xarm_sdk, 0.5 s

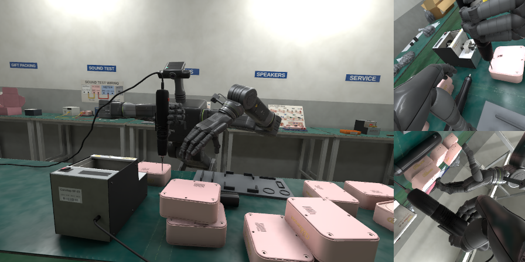R 616 150 228, 99 -11 2, 11 99 -3, 40, tips 15 20 125, 21 75 126, 4 75 125, -13 75 121, -27 70 109. L 621 285 134, -2 -18 -98, -82 57 -8, 96, tips 15 22 118, 21 -115 119, 4 -116 120, -13 -116 117, -29 -113 96. Base. Camera 1165 436 303, -94 -29 -17, -30 95 5
right.set_servo_cartesian([615.8, 149.8, 228.2, -50.2, 88.1, -56.3])
right.set_gripper_position(352)
right.move_thumb(15.3, 20.0, 124.6)
right.move_index(21.3, 74.8, 125.8)
right.move_middle(4.3, 74.9, 125.5)
right.move_ring(-12.5, 74.6, 121.3)
right.move_little(-26.6, 70.1, 109.2)
left.set_servo_cartesian([620.9, 285.4, 133.9, -175.2, -9.1, -125.6])
left.set_gripper_position(850)
left.move_thumb(14.8, 21.8, 118.1)
left.move_index(21.1, -114.7, 118.9)
left.move_middle(3.7, -115.7, 120.3)
left.move_ring(-12.6, -115.5, 116.7)
left.move_little(-28.6, -113.1, 95.9)
base.move(0.0, 0.0, 0.0)

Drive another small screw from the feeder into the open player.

right.set_servo_cartesian([616.2, 150.4, 223.6, -49.4, 88.0, -55.5])
right.set_gripper_position(196)
right.move_thumb(17.3, 61.2, 108.6)
right.move_index(20.0, 52.2, 119.8)
right.move_middle(4.3, 62.9, 121.5)
right.move_ring(-11.5, 70.2, 120.3)
right.move_little(-27.8, 68.0, 109.3)
left.set_servo_cartesian([621.0, 285.5, 133.8, -175.2, -9.1, -125.6])
left.move_thumb(14.8, 21.1, 118.1)
left.move_index(21.4, -114.0, 119.0)
left.move_middle(3.7, -115.7, 120.4)
left.move_ring(-12.6, -115.5, 116.8)
left.move_little(-28.4, -114.1, 95.4)
base.move(0.2, -0.2, 0.0)
